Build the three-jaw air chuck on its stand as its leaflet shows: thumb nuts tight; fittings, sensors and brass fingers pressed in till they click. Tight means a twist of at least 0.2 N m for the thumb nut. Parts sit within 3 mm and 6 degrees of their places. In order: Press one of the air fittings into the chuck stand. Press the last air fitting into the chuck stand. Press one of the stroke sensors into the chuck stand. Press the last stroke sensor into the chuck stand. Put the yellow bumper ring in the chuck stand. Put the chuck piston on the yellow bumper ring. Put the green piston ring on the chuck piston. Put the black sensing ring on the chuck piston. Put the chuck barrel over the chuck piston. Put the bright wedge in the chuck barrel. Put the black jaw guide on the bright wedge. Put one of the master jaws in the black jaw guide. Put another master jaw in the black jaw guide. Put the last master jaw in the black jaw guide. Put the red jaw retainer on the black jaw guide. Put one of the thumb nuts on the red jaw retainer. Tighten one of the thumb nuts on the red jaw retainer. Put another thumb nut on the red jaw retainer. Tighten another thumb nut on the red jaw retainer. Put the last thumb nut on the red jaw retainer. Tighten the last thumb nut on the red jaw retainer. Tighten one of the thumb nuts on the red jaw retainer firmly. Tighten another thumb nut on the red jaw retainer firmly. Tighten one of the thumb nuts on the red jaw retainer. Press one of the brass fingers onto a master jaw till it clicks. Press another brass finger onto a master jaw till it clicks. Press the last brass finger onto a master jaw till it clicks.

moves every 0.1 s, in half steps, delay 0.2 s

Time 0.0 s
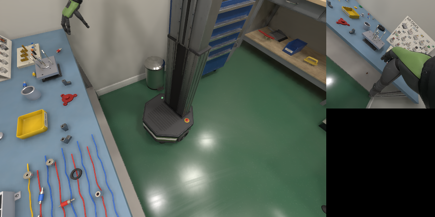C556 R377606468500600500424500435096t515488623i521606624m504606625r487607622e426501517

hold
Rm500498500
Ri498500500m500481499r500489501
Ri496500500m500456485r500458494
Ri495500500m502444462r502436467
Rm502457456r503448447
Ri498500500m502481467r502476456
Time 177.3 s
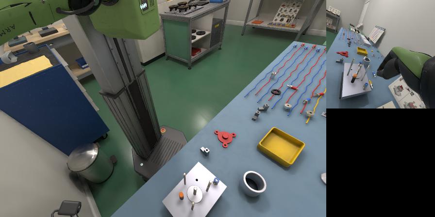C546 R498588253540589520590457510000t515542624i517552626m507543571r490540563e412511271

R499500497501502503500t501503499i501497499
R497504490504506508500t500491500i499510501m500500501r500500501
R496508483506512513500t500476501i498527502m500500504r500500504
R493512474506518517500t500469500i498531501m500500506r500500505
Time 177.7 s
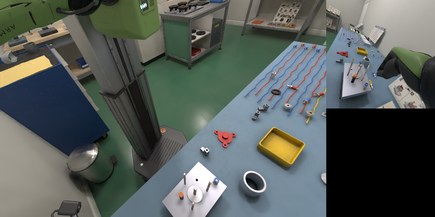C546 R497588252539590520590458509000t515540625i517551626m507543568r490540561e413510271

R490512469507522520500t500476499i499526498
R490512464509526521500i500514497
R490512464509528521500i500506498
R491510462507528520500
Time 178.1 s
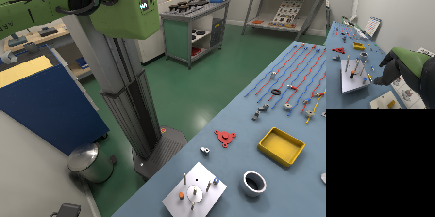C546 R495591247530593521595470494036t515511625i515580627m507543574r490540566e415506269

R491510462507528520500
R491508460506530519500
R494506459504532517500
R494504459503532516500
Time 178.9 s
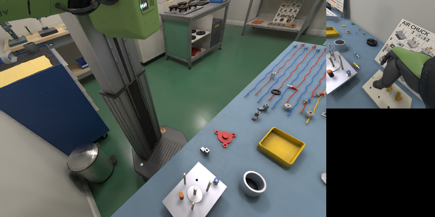C546 R491594230515597520587496450040t515509624i515584626m507543574r490540566e425497265

R499498457499534508500
R500496460498530506500
R503494465496528505500
R503494469495524502500
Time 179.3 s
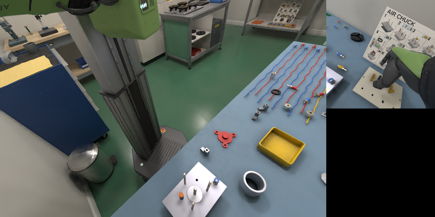C546 R490594220513598516572502430040t515509624i515584626m507543574r490540566e431494263

R503496475496520500500
R503496482497514501500
R503496486497510501500
hold
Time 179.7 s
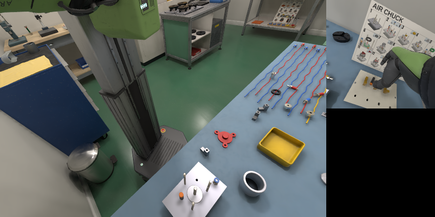C546 R491593214514598511559501419040t515509624i515584626m507543574r490540566e435492262

hold
hold
R498502499
R500514500e498514499
R500530500e498532499
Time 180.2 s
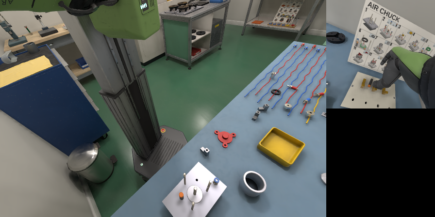C546 R491593213514598510557500418040t515509624i515584626m507543574r490540566e436491262

R500546500e503542499
R500554500e507544498
R503554499e507544498
R503548499e502544501
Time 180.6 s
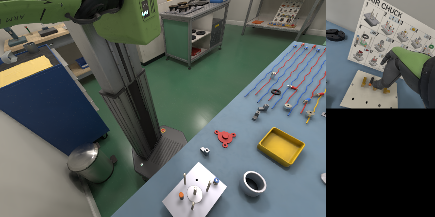C546 R491600213514599510556500417040t515509624i515584626m507543574r490540566e436499262

R503534499e493542502
R501518498e493524502
R500504500
hold
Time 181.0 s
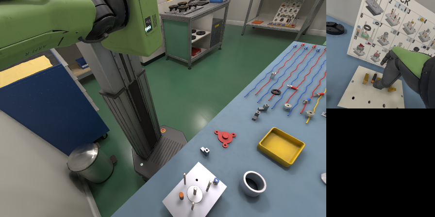C546 R491609212514598510557500418040t515509624i515584626m507543574r490540566e436507262

hold
hold
hold
hold
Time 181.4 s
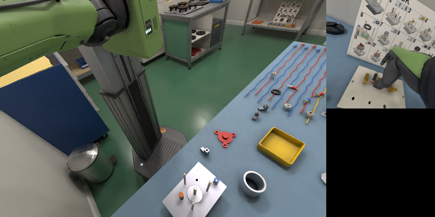C546 R491609212514599510557500418040t515509624i515584626m507543574r490540566e436507262

hold
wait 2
R497502501500502500500
R497504501
R499502504500502500500
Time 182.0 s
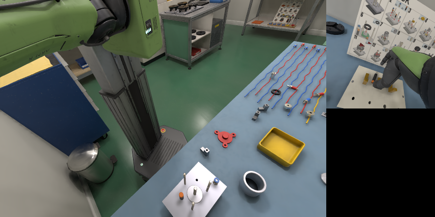C546 R491609212514598510556500417040t515509624i515584626m507543574r490540566e436507262

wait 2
R500500500
hold
R500510500e500510500
R500526500e500526500
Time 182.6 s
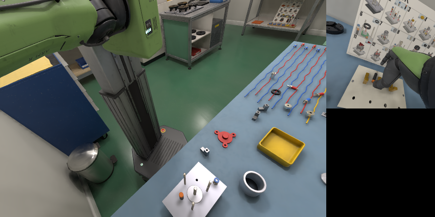C546 R491609213514598510555500417040t515509624i515584626m507543574r490540566e436508262

R500542500e503540499
R500546500e502544501
R503540499e500540500
R502524501e500526500
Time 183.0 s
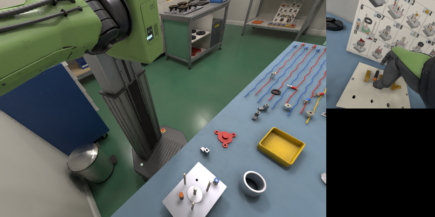C546 R491616213514598510555500417040t515509624i515584626m507543574r490540566e436512262

hold
hold
hold
hold
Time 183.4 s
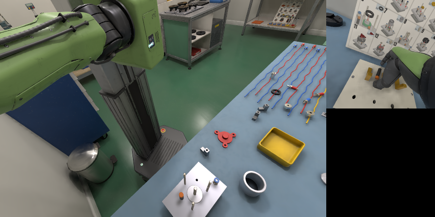C546 R491620213514598510556500417040t515509624i515584626m507543574r490540566e436518262

hold
Rt500506501i500496500
hold
Ri500495500
Rt500503500i500495500
Rt500503500i500495500
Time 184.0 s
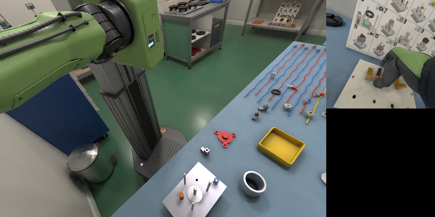C546 R491620213514598510556500417033t515514625i515581626m507543574r490540566e436518262

Ri500494500
Rt500504500i500494500
Rt500505500i500499500
Rt501504499i501496499m500500499
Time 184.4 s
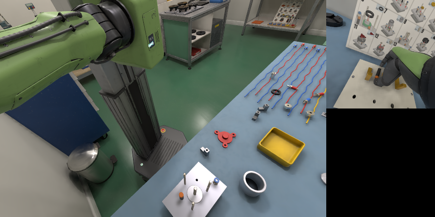C546 R491620213514598510555500417029t515516625i515576626m507543574r490540566e436518262

Rt501508498i501492498m500500497r500500497
Rt501506499
Rt500508499i500492499m500500497r500500497
Rm500500497r500500497
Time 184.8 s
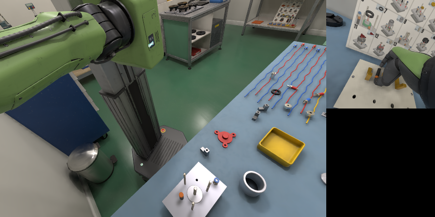C546 R491620213514598510555500417026t515517624i515574625m507543573r490541564e436518262

Rm500500497
R500500500i501492499m500500497r500500497
R500496500
R500484500m500500497r500501497e500484500
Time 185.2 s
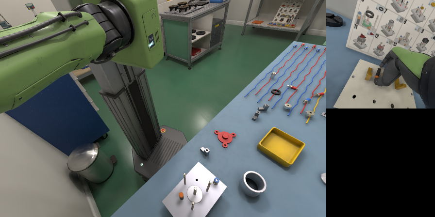C546 R491620213514598510555500417026t515517624i515574625m507543569r490541561e436518262

R500470500e500470500
R499466502t501506499i501495499m500501498e500466500
R499476502m500501498r500501499e500476500
R500500500t500501501i499500501m499500509r500499508e500502500
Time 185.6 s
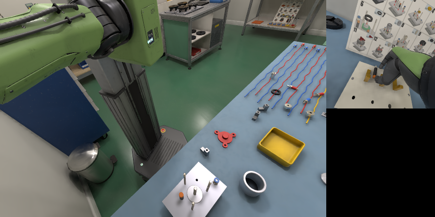C546 R491615213514598510556500417014t515525623i516565624m507543566r490542558e436513262

Rt500500501i499501501
Rt500501501i499500501
Rt500504500i500497500
Rt500504500
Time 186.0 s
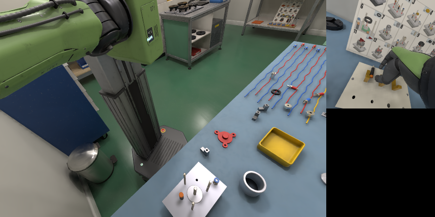C546 R491615212515598510555500417013t515527624i515566625m506543573r490540565e436513262

Rt499504500i500496500
Rt499503500i500497500
Rt500503500i500496500
Rt500504500i500496500
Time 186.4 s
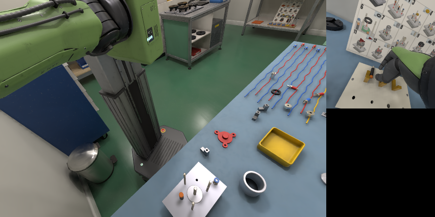C546 R491615213515598510556500417006t515531624i516561625m506543575r490541566e436513262

Ri500496500
Rt500504500i500496500
Rt500504500i500496500
Rt500504500i500496500
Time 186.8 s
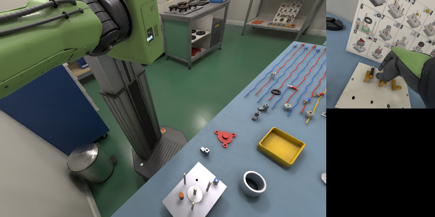C546 R491615213515598510556500417000t515535624i516557625m506543575r490541566e436513262

Rt500504500i501496500
Rt500504500i501496500
R499494502t500504500
R500482500t500502499i500497499m500500499e500482500
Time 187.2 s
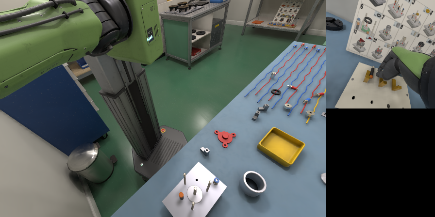C546 R491615212515598510556500417000t515539624i517553626m506543575r490541566e436513262

R500472500t501507498i501491497m501500497r500500498e500472500
R501474503t501505498i501494498r500500497e500474500
R501486503t500505499m500500497e500486500
Rm500500497r500500497
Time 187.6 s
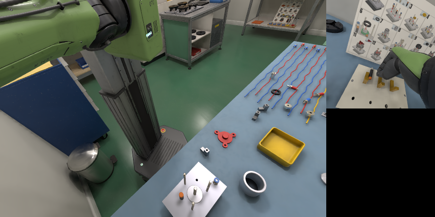C546 R491611212514598510555500417000t515540624i517551626m506544573r490541565e436510262

Rm500500497r500501498
Rr500501498
hold
Ri500496498m500500499
Rt500498500i499504501
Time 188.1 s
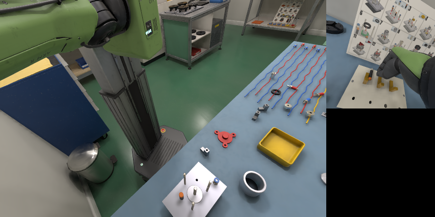C546 R491610213514598510555500417000t515540625i517552626m506544569r490542561e436508262

Rt499481502i498519503m500500501r500499501
Rt499470503i497539502m500500504r500499503
Rt501458500i499548497m500500506r500499504
Rt501463496r500499504
Rt501474495i501519495r500500503
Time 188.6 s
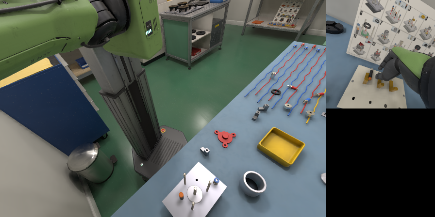C546 R491610213514598510555500417016t514526627i515569629m507543570r490541562e436508262

hold
Rt500495499i500502500
hold
hold
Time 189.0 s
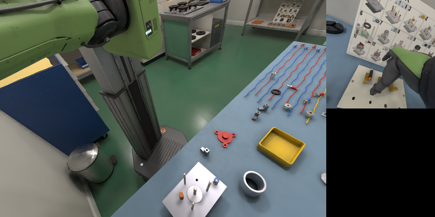C546 R491610213514598510556500417071t515489623i515605623m506544574r490540566e436508262

hold
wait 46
B500500503
B500500515
B500500530
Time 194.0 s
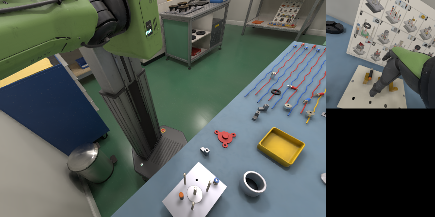C546 R491610213514598510556500417072t515488623i515606624m506544574r490540566e436508262

R504498501 B500500538
B500500530
hold
R494500500
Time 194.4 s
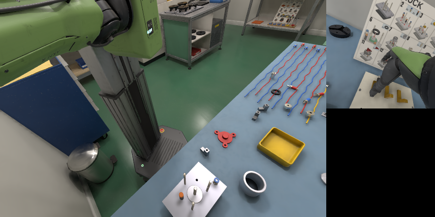C546 R504610215514598511561500421072t515488623i515606624m506544574r490540566e445508261

hold
R498500499
hold
hold
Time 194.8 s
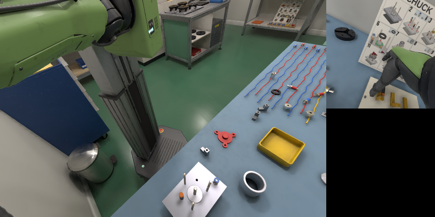C546 R507610216514598511563500422072t515488623i515605624m506544574r490540566e448508261

hold
hold
hold
hold
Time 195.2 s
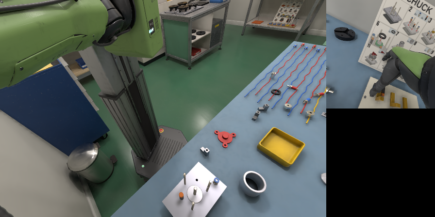C546 R508610216514598511563500422072t515488623i515605624m506544574r490540566e448508261

hold
hold
hold
hold
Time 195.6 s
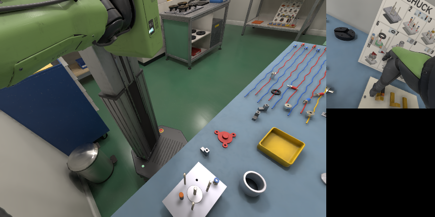C546 R508610216514598511563500422072t515488623i515605624m506544574r490540566e448508261

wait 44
R500490500e500492500
R500476500e500476500
R499458502e497464501
R499446502e494456500
R499440502e491454501
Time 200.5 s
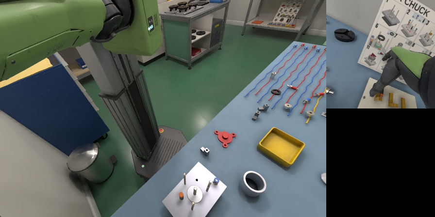C546 R508607216514598511563500422072t515488623i515605624m506544574r490540566e448506261

R499444502e496456500
R499450502e500456500
R499460504e506454500
R499476504e506470500
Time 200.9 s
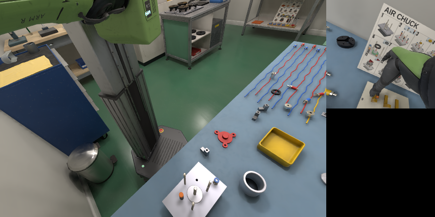C546 R508594216515598511564499423072t515488623i515605624m506544574r490540566e447494261

R499492502
hold
hold
hold
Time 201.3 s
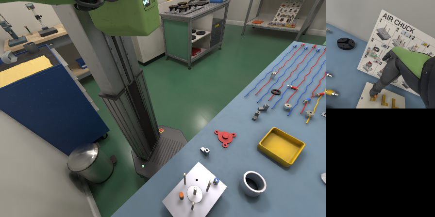C546 R508591217513598511563500422072t515488623i515605624m506544574r490540566e448490261

hold
hold
hold
hold
hold
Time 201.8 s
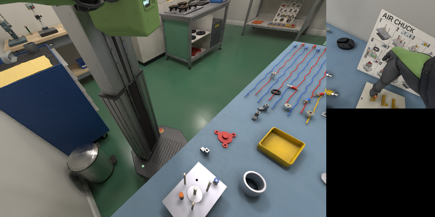C546 R508591216513598511563500422072t515488623i515605624m506544574r490540566e448490261

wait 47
R497490484495504496500t500506502i500490502
R492480465488510493500t500513501i500483498
R485472448483516489500t500513501i500484497
R481466437479520488500t500511500i500488489
R476462433477522487500i501488484
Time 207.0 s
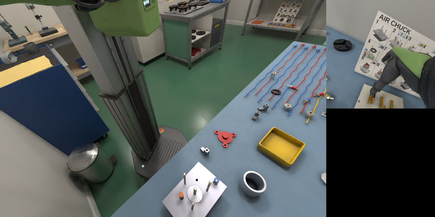C546 R507589211517598505559493420058t515495624i515591624m506544574r490540566e444491261

R471462434477524487500t500502497i501489487
R466464436477526487500t500505494i501490493
R461468438476528489500t501511486i502490499
R455474445478530490500t500511484i501488500
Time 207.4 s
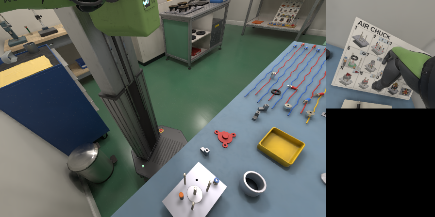C546 R502581196525596485544475414041t515504624i516576608m506544574r490540566e436495262

R452478450483532489500t501510487i501495500
R450482456485532490500t500509494i500496500
R449486460485532490500t501510498i500498500
R447494465488532493500t501511500
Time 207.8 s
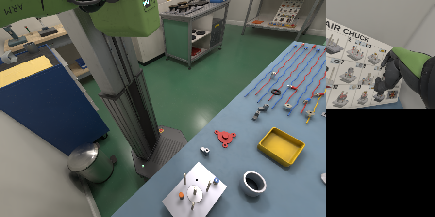C546 R492575184527590466521460411022t516517607i517566608m506544574r490540566e429503265

R447502470489534494500t500502500i500499499
R449510477492536493500t500499499i501496498m500500498r500500498
R452518484496536492500t500501500i500499500m499500500r500499500
R456524492498536495500t501503500i500500501r500499500
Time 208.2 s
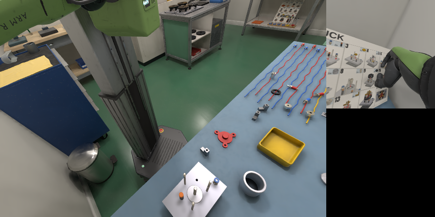C546 R482574176523586454500452412012t517527607i518564608m506544574r490540566e425511267

R461532500502536494500t501504500m500500501r500500501
R469540508506536496500t500501499i500499499
R475546516508536496500t500502500i500501500
R486552527512534496500
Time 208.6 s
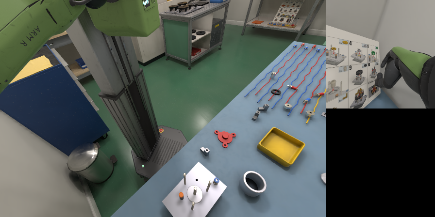C546 R472580174514584448475452416010t517528607i518563608m506543574r490540566e424525271

R496558535516532497500i500501500
R510562542520530497500
R522562549523528496500
R538562557525524496500
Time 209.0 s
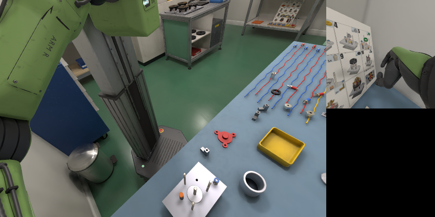C546 R468592179504589454453461421009t517530607i518564608m506543574r490540566e430538275

R549560563527522497500
R556552566529518498500
R563546566529516498500
R562536562527512497500
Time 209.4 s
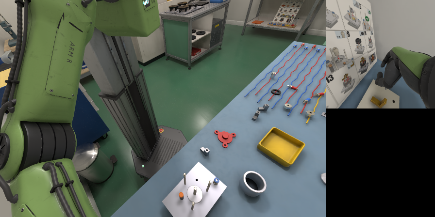C546 R475605192499595470438476426008t517530607i518564607m506543574r490540566e441550279

R560528557522508498500
R553518548520504499500
R547514541518504498500
R537510531513502499500
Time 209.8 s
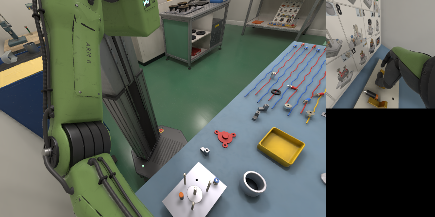C546 R488613206499599489431491429008t517530607i518564607m506543574r490540566e454556282

R529508524509500499500
R517502513504500500500
hold
hold
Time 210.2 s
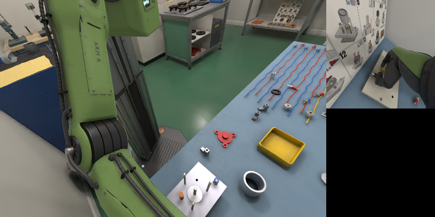C546 R496616214500600499429500429008t517530607i518564607m506543574r490540566e461558284

hold
hold
R502498501
R501496503
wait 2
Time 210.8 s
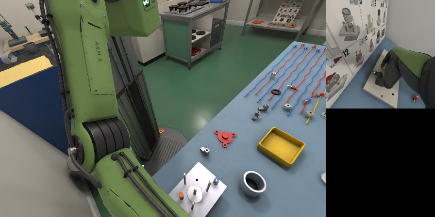C546 R497616214500600500429500429008t517530607i518564607m506543574r490540566e461558284

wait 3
R500502500
hold
R502504501e503506499
R502506501e503508499
